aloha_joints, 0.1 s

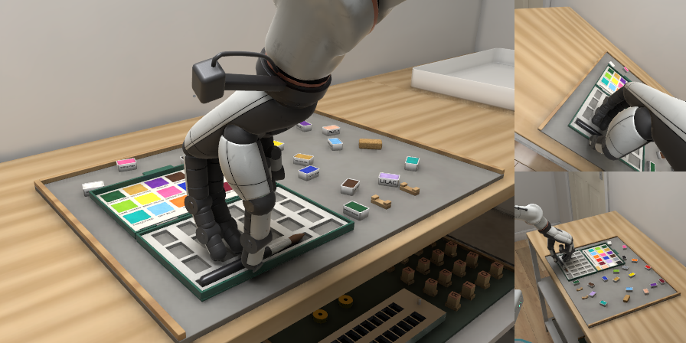R joints -44 -17 133 -24 40 14, 374 288 42, -9 -6 -99, 87 48 -11, 21, tips 21 45 177, 34 89 179, 9 87 179, -14 59 84, -31 58 76. Torso joints 324. Base. Camera -90 353 339, 90 -17 -41, -19 -98 -1
[-0.759, -0.294, 2.323, -0.425, 0.706, 0.239, 0.16, 0.021, 0.045, 0.177, 0.034, 0.089, 0.179, 0.009, 0.087, 0.179, -0.014, 0.059, 0.084, -0.031, 0.058, 0.076, 0.324, 0.000, 0.000, 0.000]

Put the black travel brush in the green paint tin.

[-0.759, -0.310, 2.299, -0.425, 0.752, 0.210, 0.15, 0.021, 0.045, 0.177, 0.034, 0.087, 0.179, 0.009, 0.086, 0.178, -0.014, 0.058, 0.087, -0.030, 0.057, 0.077, 0.324, 0.000, 0.000, 0.000]
